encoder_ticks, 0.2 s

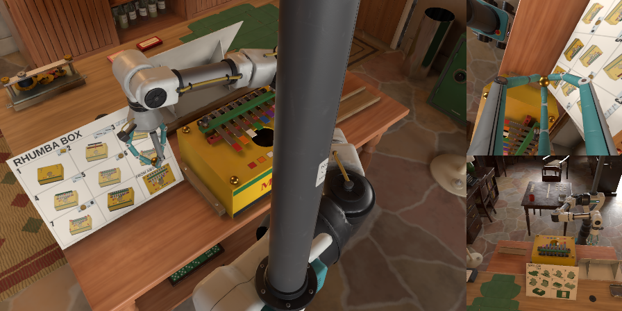R joints 98 37 -79 119 99 -100 90, 515 -78 990, 0 1 -100, 99 -14 0, 20, tips 0 -15 199, 13 8 199, -16 9 199. Torso joints 300. Base. Camera -106 196 1759, 49 -44 -76, -66 -75 0
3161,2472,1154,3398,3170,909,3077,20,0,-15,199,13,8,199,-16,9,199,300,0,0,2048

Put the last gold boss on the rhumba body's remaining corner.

3161,2570,1171,3399,3179,885,2982,5,0,-2,194,-3,-2,193,1,-1,192,300,0,0,2048
